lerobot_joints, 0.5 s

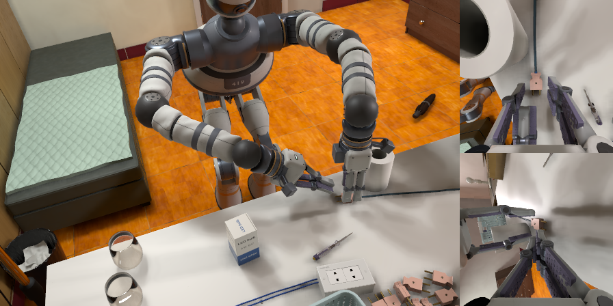R joints 126 17 76 70 140 32 35, 580 98 43, 17 82 -55, -12 -54 -84, 0. L joints 139 7 59 36 122 85 102, 613 142 46, 0 -1 -100, 98 -21 0, 42. Torso joints 242. Camera 1192 -226 766, -74 11 -66, 24 97 -11
{"right_j1.pos": 125.9, "right_j2.pos": 17.4, "right_j3.pos": 76.4, "right_j4.pos": 70.0, "right_j5.pos": 140.1, "right_j6.pos": 32.1, "right_j7.pos": 35.3, "right_grip.pos": 0, "left_j1.pos": 139.2, "left_j2.pos": 6.9, "left_j3.pos": 59.1, "left_j4.pos": 36.3, "left_j5.pos": 122.1, "left_j6.pos": 85.2, "left_j7.pos": 102.0, "left_grip.pos": 35, "t1.pos": 242.3}

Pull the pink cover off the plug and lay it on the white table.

{"right_j1.pos": 124.5, "right_j2.pos": 15.7, "right_j3.pos": 77.2, "right_j4.pos": 67.4, "right_j5.pos": 140.2, "right_j6.pos": 32.9, "right_j7.pos": 33.9, "right_grip.pos": 0, "left_j1.pos": 138.4, "left_j2.pos": 7.7, "left_j3.pos": 58.8, "left_j4.pos": 38.5, "left_j5.pos": 121.7, "left_j6.pos": 83.1, "left_j7.pos": 103.6, "left_grip.pos": 35, "t1.pos": 242.3}
